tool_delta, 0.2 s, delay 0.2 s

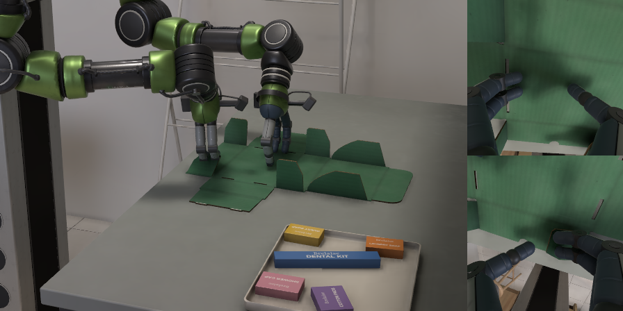R -36 526 1443, 12 97 22, -5 23 -97, 24, tips 0 -22 129, 12 19 131, -12 20 131. L 95 544 1482, 5 100 -1, -30 0 -95, 62, tips 0 41 139, 12 -39 140, -12 -39 140. Base. Camera 558, 1 35 94, 100 -2 0

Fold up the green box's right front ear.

R499501525501500500502t500500500i500503501m500501500 L498500511500500499504t500504501i500500500m500500503 B500500500
